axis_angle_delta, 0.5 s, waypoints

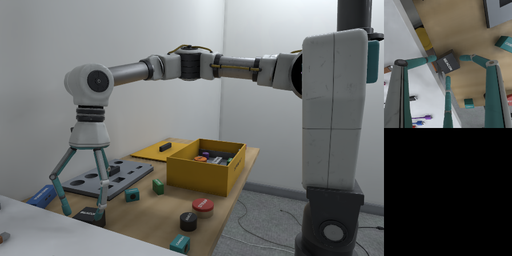R 501 192 53, -3 12 -99, -73 -68 -7, 70, tips 0 -41 200, 36 21 199, -36 21 199. Base. Camera 79 539 343, 42 -89 -19, -90 -43 2

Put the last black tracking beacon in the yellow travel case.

position: 0.0 0.1 -1.5; rotation: 0.50 -0.60 -0.62 0.1; gripper: 5.9; thumb: 0.0 0.7 0.0; index: -0.5 -0.3 0.0; middle: 0.4 -0.3 0.0
base: 0.0 0.0 0.0
